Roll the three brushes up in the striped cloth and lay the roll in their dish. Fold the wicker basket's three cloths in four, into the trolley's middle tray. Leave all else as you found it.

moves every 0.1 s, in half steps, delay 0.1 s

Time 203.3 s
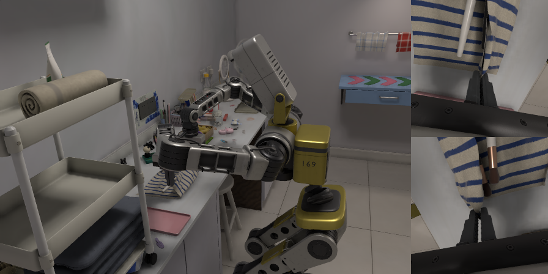C523 R480676598500600500406500535007e530607648 L460675548500600501593501464002e475610478

R508494497 L508496497499500499500
hold
R500500500 L500500500
hold
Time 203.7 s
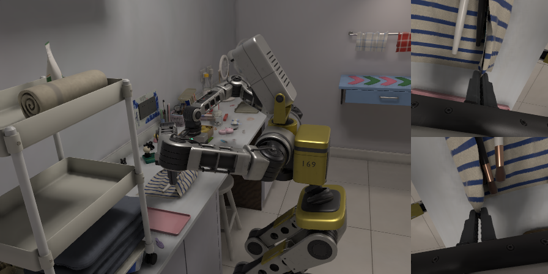C523 R483675597500600500406500535007e531606648 L463673547500600500593500464002e475610477

hold
R506502497 L508502497e503492497
R515506493 L517504494
R524508490 L527506489
R531510488 L534510485
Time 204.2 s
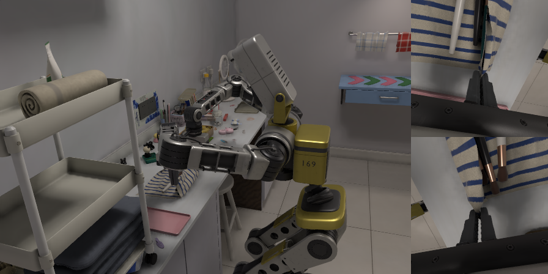C523 R484675596500600500406500535007e531606648 L464674547500600500593500464002e476609476

R534510485 L536510485
R534512485 L538512486
R531514488 L536516488
R531518488 L535522486
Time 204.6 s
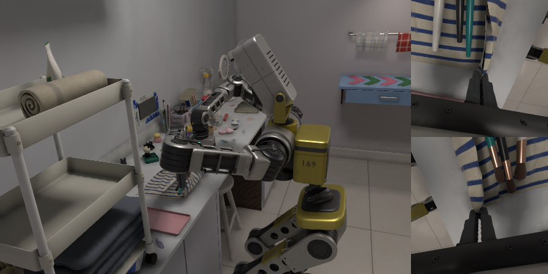C523 R491678593500600500406500535007e532606649 L472676544500600500593500464002e477610472

R531520488 L531524488
R528522488 L529526489e501502496
R527524489 L531528491
R527522489 L529526489
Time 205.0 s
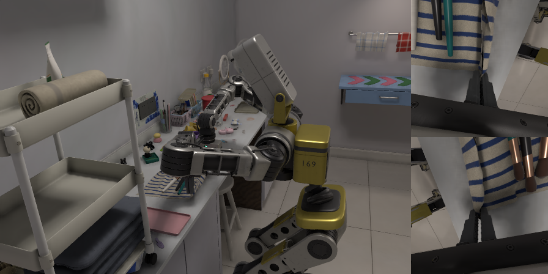C523 R498682590500600500406500535007e533607650 L479681541500600500593500464002e477611470

R521518492e498498496 L522522491
R515514495 L515516495
R508506497 L508508497
hold
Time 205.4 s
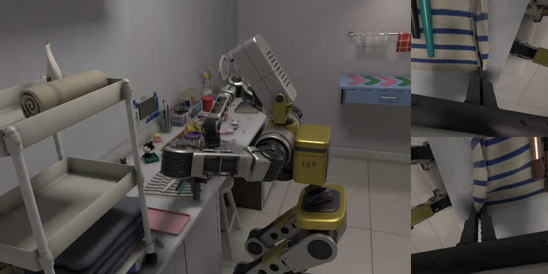C523 R502686589500600500406500535007e532607650 L484686539500600500593500464002e477613470

hold
hold
R501500499500502500519 L503500500499498501524
R504500498500502500523 L504500498499498501528
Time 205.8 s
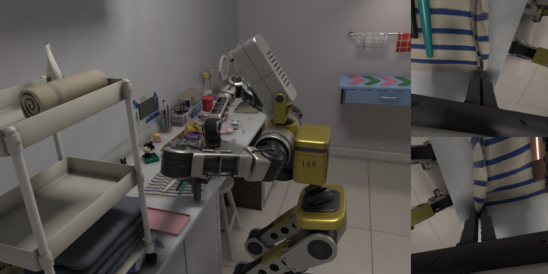C523 R503686588500600500406500535007e532607650 L485686539500600500593500464005e477613470

L503500497
R503496503 L500498494
R503488506 L498490496
R503478506 L497478497
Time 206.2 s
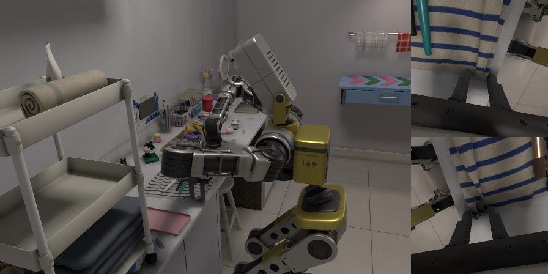C523 R504686589500600500407500536030e533607650 L485686538500600500594500465030e477613469

R500468506 L497468497
R496460510500500500497 L493460499500500500505
R483462515 L483460503
R471468516 L473466511500500500506
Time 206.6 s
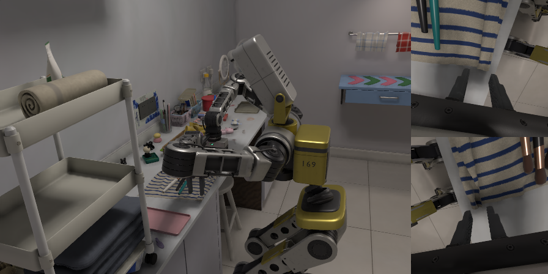C523 R503678591500600500407500536027e536604652 L484678538500600500594500465035e479610467

R464476518 L468474516e499484513
R461482518500500500495 L465478519500500500506
R458486518 L464480521
R459486517 L465482519
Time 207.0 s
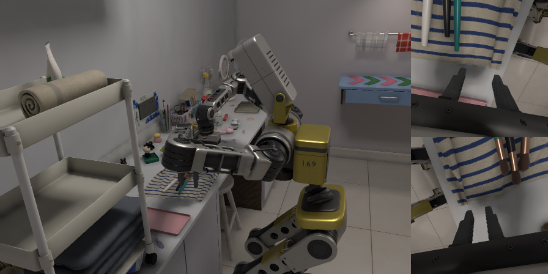C523 R495673594500600500407500536022e536603652 L477672542500600500594500465048e479607470

R468488513 L471484516
R478490509e497494494 L480488512
R489496506 L490494504
L496498502500500500503
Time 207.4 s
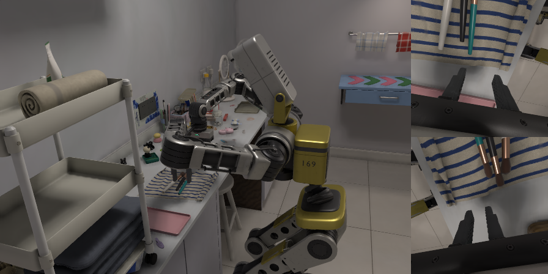C523 R488671597500600500407500536022e535604651 L471669545500600500594500465048e478607473

hold
R500500500
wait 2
R494504503500500500497 L499502501
R489510506500498500496 L496504504500500500507
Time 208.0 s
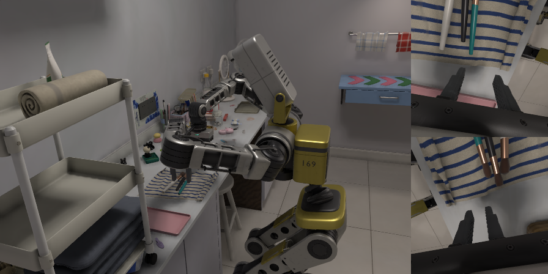C523 R488671597500600500407500536022e535603651 L471669545500600500594500465051e478607473

R483516509 L493506507
R479520510500498500500 L490508510500498500505
R478522512500496500500 L489508509
R476522513500496500497 L489508509500500500505
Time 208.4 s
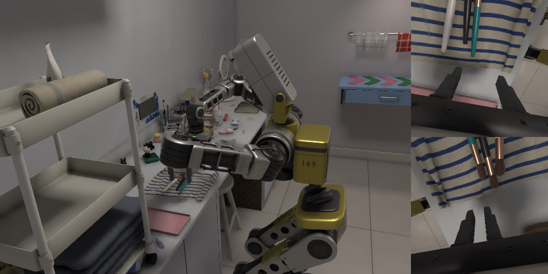C523 R485674599500600500406500535018e534606651 L470670546500600500594500466062e477607475

R476520510 L490506510501500501500
R476520510500498500500 L490506510501498501505
R478522512500496500500 L490506510500498500500
R479524510 L490508510500498500505
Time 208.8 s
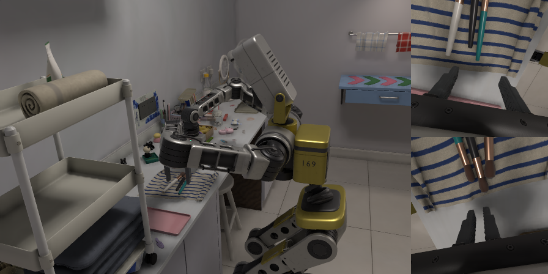C523 R480678602500600500405500532015e531609650 L467672548499600500594501466072e476608477

R484526502 L490508510
R490528493e488508489 L489506509500500500505
R491524486501498501500 L489506509e499496513
R491516478 L490506510500498500505
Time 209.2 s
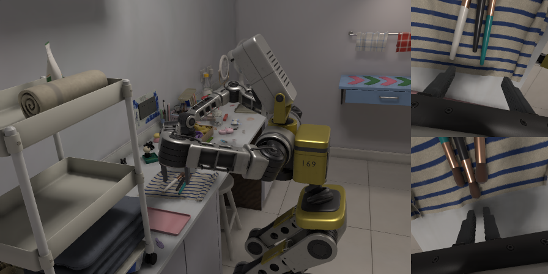C523 R476684602501600500405501531015e529612648 L465674550500600500594500467082e475609480

R491508472500500500500 L490506510
R491504469 L490508510500498500504
R492500473 L492508509
R494498483500500500530 L492510509500500500503
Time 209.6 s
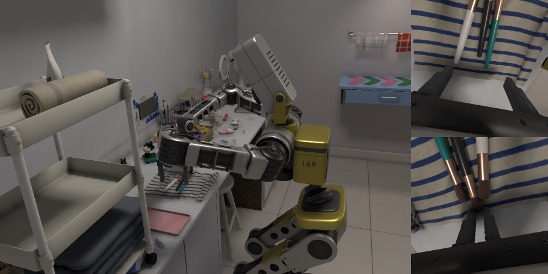C523 R474687596500600500405500531015e525614644 L463675553500600500595500468091e474609482

R498500493 L492512509500500500500
R501500499500500500540 L492512509500498500503
R503500500500500500531 L494512506
R501500499 L496512504
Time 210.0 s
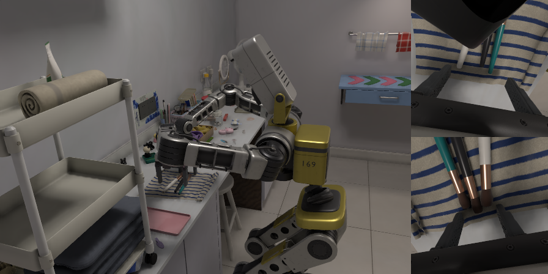C523 R474687594501600500405500531063e524614642 L461677555500600500595500469097e473610485

R498500496 L496514504
R498500493 L497516503
R497500489 L499516501
R494500483 L499514501
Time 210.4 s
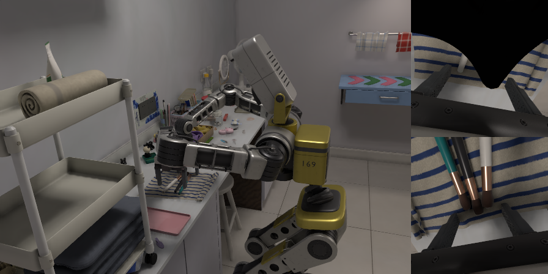C523 R474687593500600500405500531076e523614642 L460681555500600500595500469097e473612486

R491500475 L500516503
R488500469 L501516501
R488500466 L500516500
R488500466e485498472 L500514500
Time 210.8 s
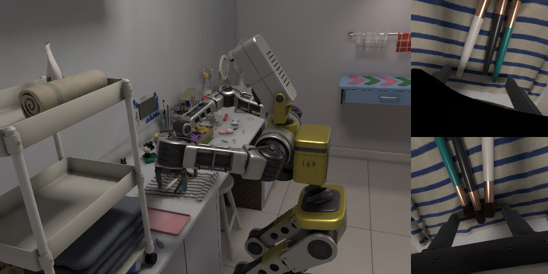C523 R472687588501600500405500531076e521614638 L460684556500600500595500469097e472613486

R489500473e490494476 L500512503
R493500482 L501508501
R497500492 L500504500
R500500497
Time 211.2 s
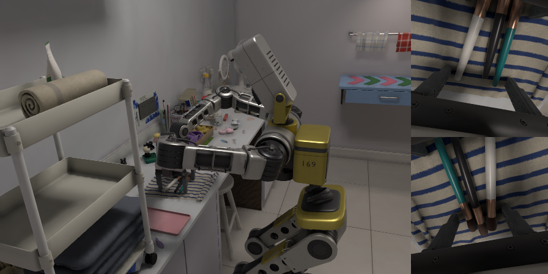C523 R469687582501600500405500531076e518614632 L460687556500600500595500469097e472615487

hold
hold
R496500502499500501497 L496500502500500500495
R494502503499500501493 L494500503500500500489
R494502503 L494500503
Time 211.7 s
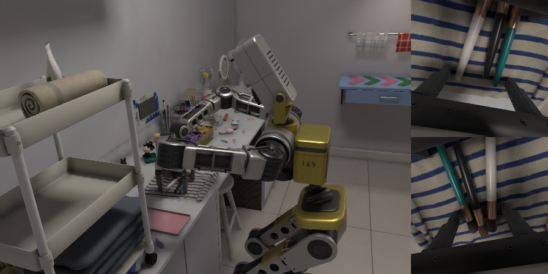C523 R469687582500600500405500531076e518614632 L460687556500600500595500469092e472615487

R494500503500500500497 L494500503500500500494
R494500503 L494500503
R494500503500500500497 L494500503500500500494
R493500502 L494498503
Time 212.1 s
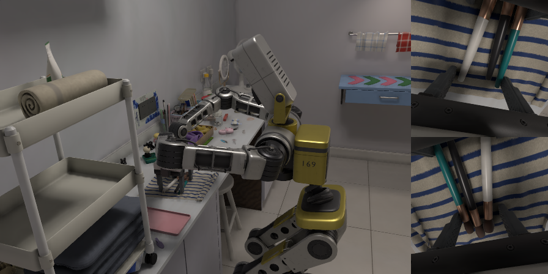C523 R468687582500600500405500531066e518615632 L459687557500600500595500469080e472615488

R493498502500500500496 L494498503500500500494
R494500503 L493500504
R494500503501500501497 L493500504500500500494
R494500503 L494500503
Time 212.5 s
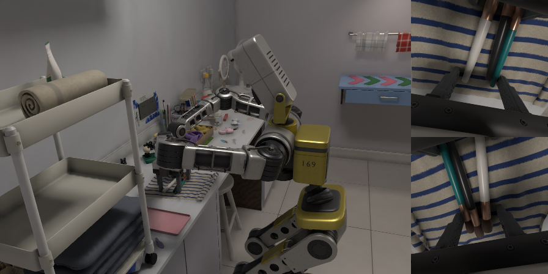C523 R467687583500600500405500531059e517615632 L457687557500600500595500469068e471615489

R494500503500500500500 L496500502501500501496
R494500503 L494500503
R493500502 L494500503500500500497
R492500503 L496500504
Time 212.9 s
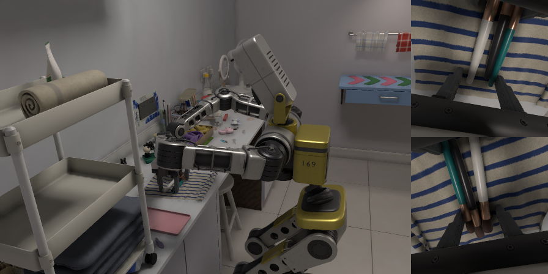C523 R465687584500600500405500531056e517616631 L456687558499600500595501469058e471616489

R492500503500500500497 L494500503500500500497
R494500503 L494500503
R494500503500500500497 L494502503500500500496
R493500504 L494500503
